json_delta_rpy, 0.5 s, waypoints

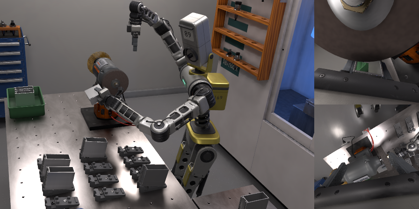R 395 -98 493, 0 0 -100, 0 100 0, 110. L 584 -20 238, 46 -89 -8, -38 -11 -92, 44. Base. Camera 534 1754 1010, -14 -90 -42, -99 12 8

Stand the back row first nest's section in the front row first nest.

{"right": {"position": {"x": -3.8, "y": -0.6, "z": 1.3}, "rotation": {"roll": 0.0, "pitch": -0.2, "yaw": 0.0}}, "left": {"position": {"x": -11.1, "y": 8.5, "z": 10.7}, "rotation": {"roll": 0.4, "pitch": -1.3, "yaw": 0.1}, "grip": 0.30}, "base": {"forward": 0.2, "left": 0.0, "turn_left": 0.0}}
